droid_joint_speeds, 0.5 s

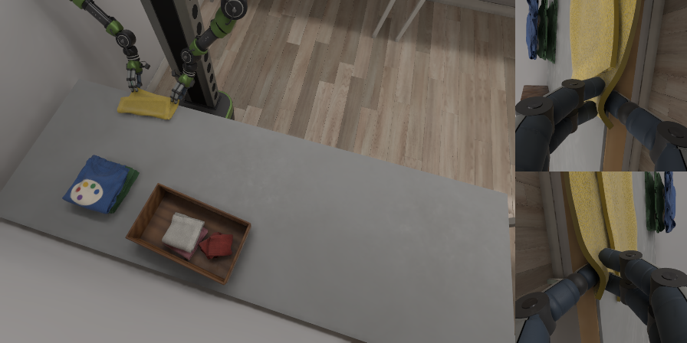R joints -78 -34 82 -41 -37 96, 264 -112 793, 89 26 -36, 38 0 93, 0, tips 0 -7 147, 12 7 148, -12 6 148. L joints -71 -34 82 -40 -34 90, 269 117 793, 89 -26 -37, -38 0 -93, 0, tips 0 10 147, 12 -5 148, -12 -9 147. Torso joints 788. Base. Camera 887 732 1835, -33 -9 -94, -28 96 1

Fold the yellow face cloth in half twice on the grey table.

[0.43, -0.07, 0.19, 0.44, 0.09, -0.76, 1.00, 0.000, 0.000, 0.000, 0.000, 0.000, 0.000, 0.000, 0.000, 0.000, 0.42, -0.07, 0.19, 0.50, 0.06, -0.80, 1.00, 0.000, 0.000, 0.000, 0.000, 0.000, 0.000, 0.000, 0.000, 0.000, 0.000, 0.000, 0.000, 0.000]
